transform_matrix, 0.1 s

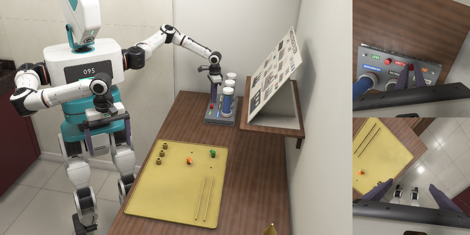R 508 -15 252, 0 0 -100, 0 -100 0, 128. L 32 702 49, 1 0 -100, -97 23 -1, 18. Base. Camera 1507 -177 985, -78 34 -53, 40 91 -1
right matrix: 1.000 -0.001 0.000 0.508 -0.001 -1.000 0.000 -0.015 0.000 0.000 -1.000 0.252; gripper: 0.128
left matrix: -0.227 -0.974 0.007 0.032 -0.974 0.228 0.001 0.702 -0.002 -0.006 -1.000 0.049; gripper: 0.018
base: 0.000 0.000 0.000

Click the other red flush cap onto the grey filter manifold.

left matrix: -0.227 -0.974 0.008 0.032 -0.974 0.227 0.003 0.703 -0.004 -0.007 -1.000 0.050; gripper: 0.032
